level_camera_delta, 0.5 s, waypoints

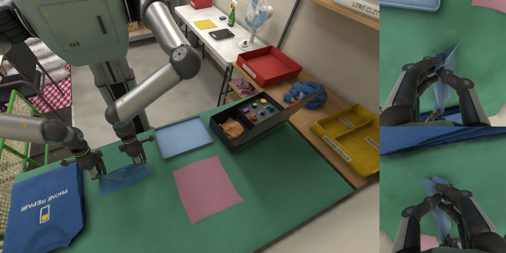R -407 746 286, 7 98 -20, -35 21 91, 1, tips 0 -13 143, 23 -6 144, 0 6 146, -23 -5 144. L -232 745 343, 8 98 -19, 34 -21 -92, 0, tips 0 -5 141, 23 -9 145, 0 -21 147, -23 -15 145. Base. Camera 820, 0 81 59, 100 0 0

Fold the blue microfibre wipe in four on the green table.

R487521533489500496499t500506498i500500500m500494497r500499499 L487519533489500496500t500495497i500500500m500509497r500500500 B500500500
